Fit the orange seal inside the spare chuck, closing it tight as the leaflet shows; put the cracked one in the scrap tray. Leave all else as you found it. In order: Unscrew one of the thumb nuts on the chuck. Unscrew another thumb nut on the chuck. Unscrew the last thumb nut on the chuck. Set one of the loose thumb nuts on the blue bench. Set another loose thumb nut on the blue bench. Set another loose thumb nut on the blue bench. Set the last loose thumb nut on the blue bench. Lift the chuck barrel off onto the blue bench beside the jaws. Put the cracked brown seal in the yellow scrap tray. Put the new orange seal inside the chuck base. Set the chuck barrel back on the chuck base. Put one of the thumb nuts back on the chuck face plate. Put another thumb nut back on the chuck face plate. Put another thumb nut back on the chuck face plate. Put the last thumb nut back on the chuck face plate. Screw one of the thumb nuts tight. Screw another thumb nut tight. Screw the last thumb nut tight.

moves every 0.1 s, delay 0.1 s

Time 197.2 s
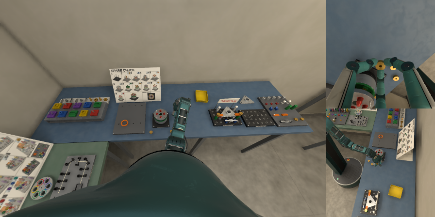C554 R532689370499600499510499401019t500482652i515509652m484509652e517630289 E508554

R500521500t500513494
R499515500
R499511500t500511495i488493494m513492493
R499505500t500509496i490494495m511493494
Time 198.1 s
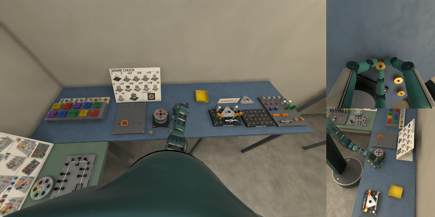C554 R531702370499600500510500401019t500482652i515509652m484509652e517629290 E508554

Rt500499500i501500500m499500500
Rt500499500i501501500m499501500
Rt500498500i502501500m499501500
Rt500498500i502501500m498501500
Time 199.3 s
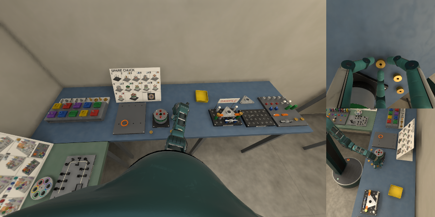C554 R531698370499600500510500401036t500474653i522513652m477513653e517630289 E508554

R500458500
R500455500
R501459500
R500469500
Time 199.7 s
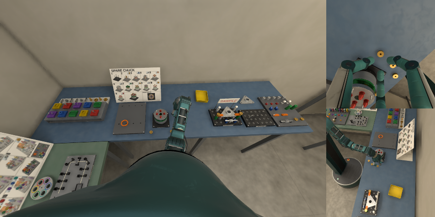C554 R531681370500600501510501401036t500474653i522513652m477513653e517631288 E508554

R500480500
R500491500
hold
R500500500
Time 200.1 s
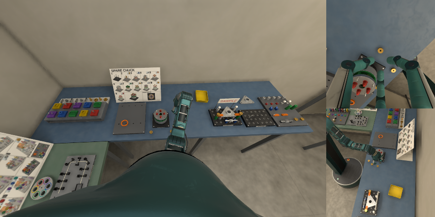C554 R532674370500600500510500401036t500474653i522513652m477513653e517630290 E508554

hold
R498498500500499500500t500496500i503502500m497502500
R493493500500497499500t500491500i508505500m492504500
R484489499500494499500t500486500i512507500m488507500
R473492498500491500500t500484500i515509500m485508500
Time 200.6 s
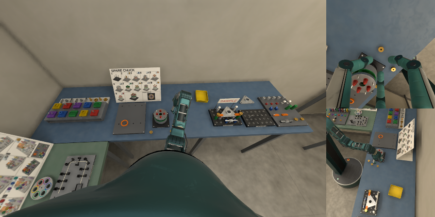C554 R529672370500600500513500401047t500468653i527516652m473516653e517630290 E508554

R465497497500488500500t500483500i516509500m484509500
R461500497500487500500t500483500i516509500m484509500
R461500497500487500500t500483500i516509500m484509500
R462500497499487500500t500483500i516509500m484509500
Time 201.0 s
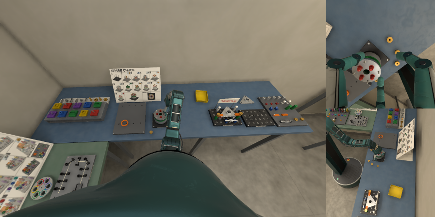C554 R515670369501600500531500405090t500446653i546527653m454527653e512631289 E508554

R463503497499487501500t500484499i514508499m486508499
R468510498500489501500
R476519498500491500500i505503500
R487525499t500499500i502501500
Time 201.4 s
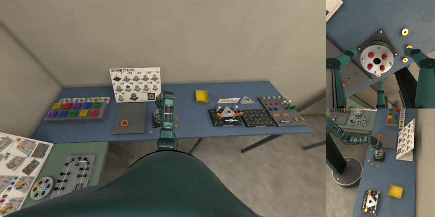C554 R500673367501600500547500412126t500428652i561535652m439535653e507632288 E508554

R497528500
R501529500
R501528499
R500525499
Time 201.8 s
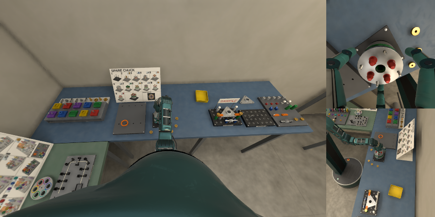C554 R498685367501600499549499413128t500428652i563536652m438536652e505633286 E508554

R500519500
R500509500
hold
hold
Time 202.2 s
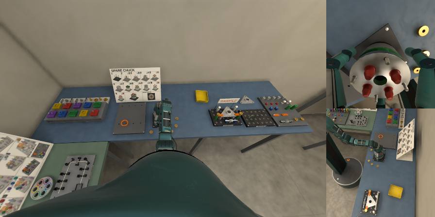C554 R498692367501600500549499413128t500428652i563536652m438536652e506633286 E508554

hold
Rt500503500i499499500m501499500
Rt500508500i494497500m506496500
Rt500513500i489494500m511494500
Rt500510500i489494500m511494500
Rt500506500i489494500m511494500
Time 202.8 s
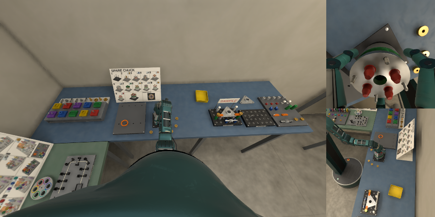C554 R498692367501600500549500413114t500436652i557533652m443533652e506633286 E508554

Rt500501500i489494500m510494500
Rt500505501i485491499m516491499
Rt500526498i463478490m539477490
R500500501t500545490i445468474m556467474
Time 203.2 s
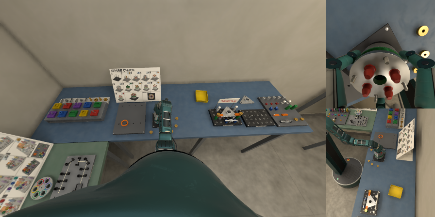C554 R498692367501600500549500413100t500440652i549528652m450529652e505633286 E508554

Rt500547488i443467472m558466471
Rt500546488i444467472
hold
Ri444467472m557466471
Ri444467472m557466471
R500495501
R500489501
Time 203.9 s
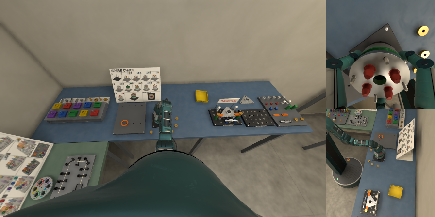C554 R498692367500600500549500413096t500442653i548527652m452528652e506633286 E508554

R500480501
R500470501501500501500
R500465501
R500459501
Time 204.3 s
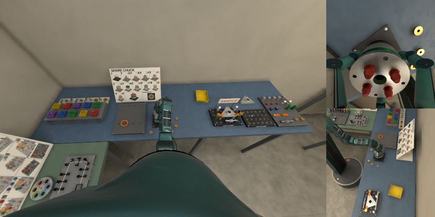C554 R498685366500600499549499413096t500442653i548527652m452528652e506633285 E508554

R500461501i444467472m557466471
R500465501i444467472m557466471
R500472501i444467472m557465471
R500477500i444466472m557465471
